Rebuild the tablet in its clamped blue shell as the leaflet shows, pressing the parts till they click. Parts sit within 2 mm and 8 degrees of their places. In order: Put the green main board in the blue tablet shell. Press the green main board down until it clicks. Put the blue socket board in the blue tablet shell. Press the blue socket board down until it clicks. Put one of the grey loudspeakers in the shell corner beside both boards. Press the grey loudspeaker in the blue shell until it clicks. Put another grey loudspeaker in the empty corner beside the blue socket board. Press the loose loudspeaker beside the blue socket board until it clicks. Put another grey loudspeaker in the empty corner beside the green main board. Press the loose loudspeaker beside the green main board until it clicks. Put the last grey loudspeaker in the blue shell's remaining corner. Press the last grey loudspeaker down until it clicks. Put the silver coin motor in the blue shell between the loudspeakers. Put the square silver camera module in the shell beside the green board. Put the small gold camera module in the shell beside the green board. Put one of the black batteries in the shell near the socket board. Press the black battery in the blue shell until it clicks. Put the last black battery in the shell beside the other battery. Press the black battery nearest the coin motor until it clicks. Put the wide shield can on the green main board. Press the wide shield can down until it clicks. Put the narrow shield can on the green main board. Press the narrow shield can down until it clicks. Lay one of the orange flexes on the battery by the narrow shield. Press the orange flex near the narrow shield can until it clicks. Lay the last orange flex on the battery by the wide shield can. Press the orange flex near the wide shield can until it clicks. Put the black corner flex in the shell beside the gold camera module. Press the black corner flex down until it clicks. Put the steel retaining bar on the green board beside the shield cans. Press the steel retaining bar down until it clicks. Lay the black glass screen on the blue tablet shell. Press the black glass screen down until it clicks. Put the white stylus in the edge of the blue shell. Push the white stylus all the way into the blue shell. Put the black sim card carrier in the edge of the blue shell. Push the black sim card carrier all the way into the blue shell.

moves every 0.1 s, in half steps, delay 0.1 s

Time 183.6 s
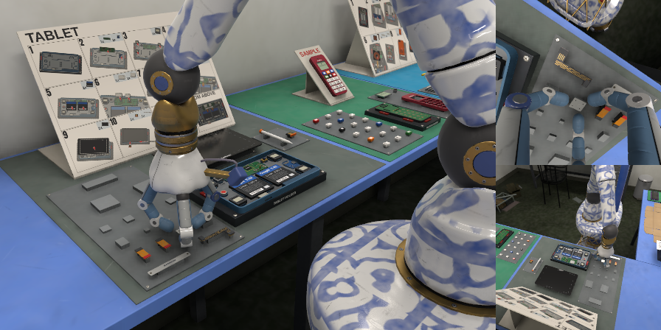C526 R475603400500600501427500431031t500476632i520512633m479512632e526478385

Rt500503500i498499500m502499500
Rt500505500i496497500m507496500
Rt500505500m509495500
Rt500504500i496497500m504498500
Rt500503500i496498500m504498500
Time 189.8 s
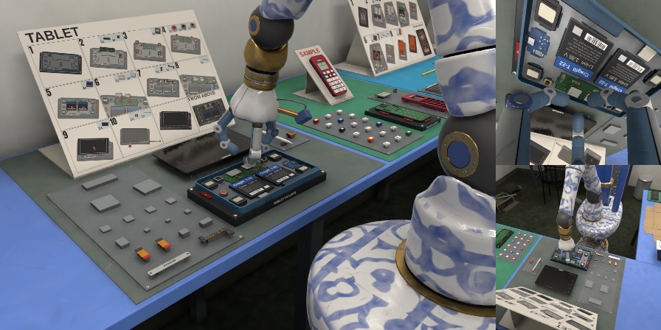C526 R499593447483598505425490435033t500475633i521512633m479512633e548475398

R481486485479498500500t500486508i515509511m485509511
R482488486479498500500t500487511
R486490488481498501500t500492508
R487492491484498501500
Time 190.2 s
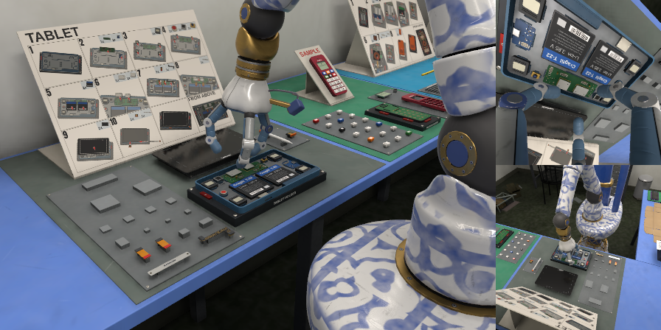C526 R495590443483598491426481436067t500459643i536521643m464521643e548476402

R490494493488498501500t500499501i500500501m500500501
hold
R499498497497500501500
R498500499
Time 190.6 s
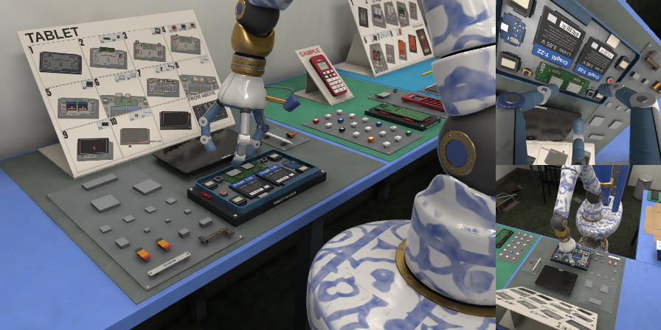C526 R494589442483597486426478436068t500458644i536521644m464521644e547477403

hold
R500500500
hold
R500508500
R500518500
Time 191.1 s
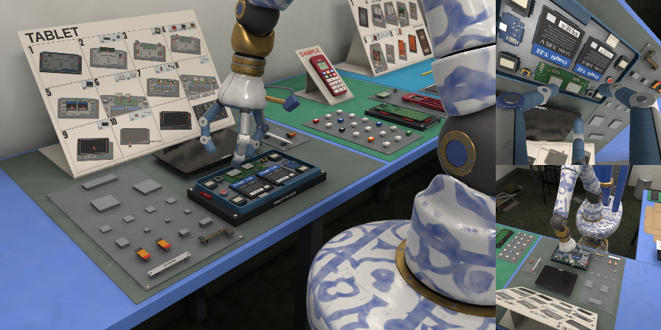C526 R494589442482597485426477436068t500458644i536521644m464521644e547478404

R500522500
R500522500
R500520500e488508505
R500518500
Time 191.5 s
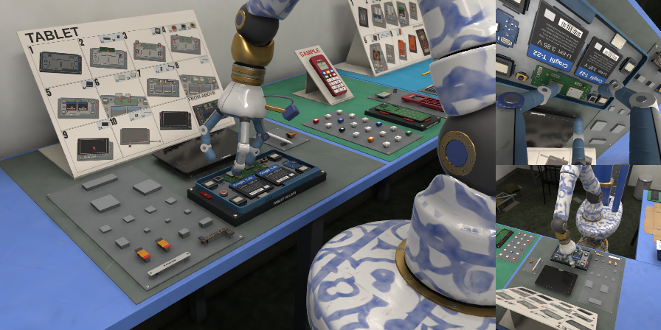C526 R494594442483597486426477436067t500459644i536521644m464521644e546479406

R500518500
R498520499498500499500
R496520498t500497502
Rt500495503
